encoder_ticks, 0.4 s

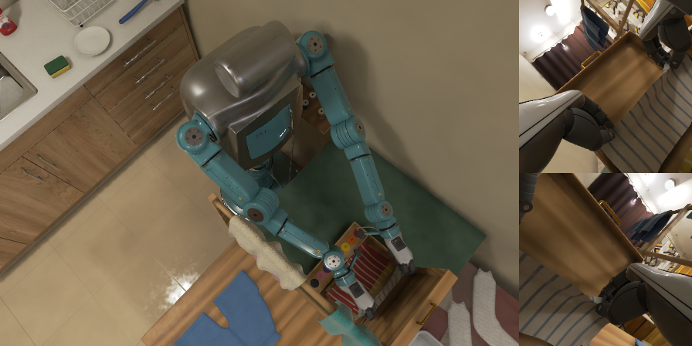R joints 65 -4 -36 25 -35 -29 71, 781 -147 939, 54 -8 -84, 83 -14 55, 0, tips 15 42 122, 21 55 124, 5 55 124. L joints 68 -8 -51 21 -21 -16 67, 766 38 938, 55 -9 -83, -82 14 -56, 0, tips 15 -43 122, 20 -57 124, 4 -55 124. Torso joints 345. Base. Camera 594 -358 2226, -30 19 -94, 65 76 -6
2787,2003,1644,2336,1644,1721,2858,0,15,42,122,21,55,124,5,55,124,2817,1962,1468,2292,1805,1870,2805,0,15,-43,122,20,-57,124,4,-55,124,345,0,0,2048

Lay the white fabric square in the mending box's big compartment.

2758,2027,1592,2405,1727,1652,2830,0,16,51,119,20,48,121,5,54,123,2798,2012,1324,2408,1896,1762,2861,0,16,-53,119,20,-49,121,4,-53,123,345,0,0,2048
